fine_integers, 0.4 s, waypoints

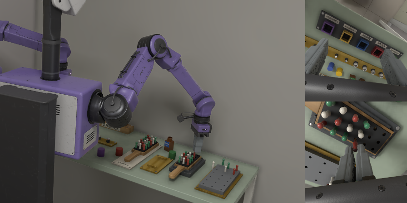R 439 -486 88, 0 0 -100, 86 52 0, 9. L 338 120 232, 0 0 -100, -13 99 0, 94. Base. Camera -1308 -760 847, 92 26 -31, 30 -95 10
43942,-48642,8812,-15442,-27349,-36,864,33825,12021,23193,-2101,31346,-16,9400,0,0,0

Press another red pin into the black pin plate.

43937,-48610,6691,-15439,-27365,-32,0,33812,12061,23194,-2102,31346,-21,9400,-3,1,3
